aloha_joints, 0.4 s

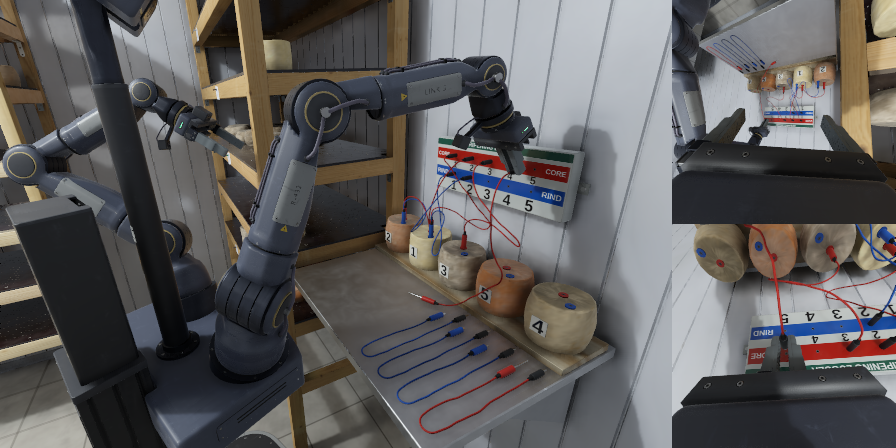R joints -21 23 -54 58 6 63 -8, 573 -460 1238, 54 -21 -82, 36 93 0, 10. L joints -31 -39 8 113 4 64 -17, 230 103 1292, 52 -63 -58, 77 64 0, 110. Torso joints 519. Base. Camera -213 -681 1404, 67 65 -36, 68 -73 -5
[-0.541, -0.677, 0.148, 1.979, 0.070, 1.120, -0.299, 1.00, -0.371, 0.397, -0.945, 1.018, 0.097, 1.097, -0.147, 0.10, 0.519, 0.000, 0.000, 0.000]

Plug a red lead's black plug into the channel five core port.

[-0.541, -0.677, 0.148, 1.979, 0.070, 1.120, -0.299, 1.00, -0.342, 0.418, -0.933, 0.999, 0.117, 1.094, -0.156, 0.00, 0.519, 0.000, 0.000, 0.000]
